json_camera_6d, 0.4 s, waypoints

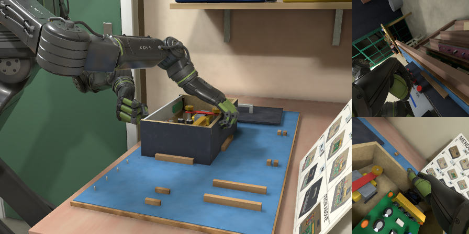R 91 26 1018, 2 95 30, 99 3 -16, 0, tips 62 98 78, 22 87 106, 4 85 111, -14 81 106, -33 75 92. L -76 14 1080, 82 42 -38, 55 -47 69, 0, tips 21 -44 81, 18 -48 124, 6 -44 75, -10 -40 66, -22 -39 60. Base. Camera 390, -1 -96 -29
{"right": {"position": [0.091, 0.026, 1.018], "rotation": [0.162, -0.301, 0.940, 0.987, 0.032, -0.160], "gripper": 0.000, "thumb": [0.062, 0.098, 0.078], "index": [0.022, 0.087, 0.106], "middle": [0.004, 0.085, 0.111], "ring": [-0.014, 0.081, 0.106], "little": [-0.033, 0.075, 0.092]}, "left": {"position": [-0.076, 0.014, 1.080], "rotation": [-0.117, 0.777, 0.619, 0.554, -0.466, 0.690], "gripper": 0.000, "thumb": [0.021, -0.044, 0.081], "index": [0.018, -0.048, 0.124], "middle": [0.006, -0.044, 0.075], "ring": [-0.010, -0.040, 0.066], "little": [-0.022, -0.039, 0.060]}, "base": [0.000, 0.000, 0.000]}

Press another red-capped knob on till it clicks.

{"right": {"position": [0.097, 0.029, 1.017], "rotation": [0.156, -0.297, 0.942, 0.988, 0.039, -0.152], "gripper": 0.000, "thumb": [0.067, 0.093, 0.082], "index": [0.024, 0.072, 0.103], "middle": [0.004, 0.083, 0.110], "ring": [-0.013, 0.076, 0.105], "little": [-0.031, 0.062, 0.089]}, "left": {"position": [-0.070, 0.014, 1.080], "rotation": [-0.103, 0.784, 0.612, 0.533, -0.476, 0.700], "gripper": 0.000, "thumb": [0.021, -0.044, 0.082], "index": [0.017, -0.050, 0.125], "middle": [0.006, -0.044, 0.075], "ring": [-0.010, -0.040, 0.066], "little": [-0.022, -0.039, 0.060]}, "base": [0.000, 0.000, 0.000]}
